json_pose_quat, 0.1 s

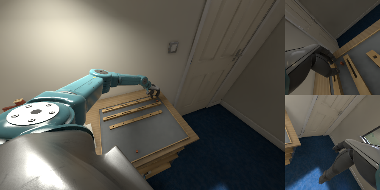R 429 -200 309, 0 0 -100, 100 0 0, 96, tips 15 -12 123, 21 106 124, 4 106 125. L 614 394 74, 6 -1 -100, -96 29 -6, 24, tips 15 -27 125, 24 -66 125, 6 -66 125. Base. Head 43 41. Camera 108 57 618, 55 51 -66, 68 -73 0
{"right": {"position": [0.429, -0.200, 0.309], "rotation": [0.000, 0.707, 0.707, 0.000], "gripper": 0.096, "thumb": [0.015, -0.012, 0.123], "index": [0.021, 0.106, 0.124], "middle": [0.004, 0.106, 0.125]}, "left": {"position": [0.614, 0.394, 0.074], "rotation": [0.021, -0.597, 0.802, -0.023], "gripper": 0.024, "thumb": [0.015, -0.027, 0.125], "index": [0.024, -0.066, 0.125], "middle": [0.006, -0.066, 0.125]}, "base": [0.000, 0.000, 0.000], "head": [0.751, 0.722]}

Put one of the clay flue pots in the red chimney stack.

{"right": {"position": [0.429, -0.200, 0.308]}, "left": {"position": [0.631, 0.379, 0.053], "rotation": [0.022, -0.589, 0.808, -0.026], "thumb": [0.015, -0.027, 0.124], "index": [0.024, -0.066, 0.126]}, "head": [0.749, 0.722]}
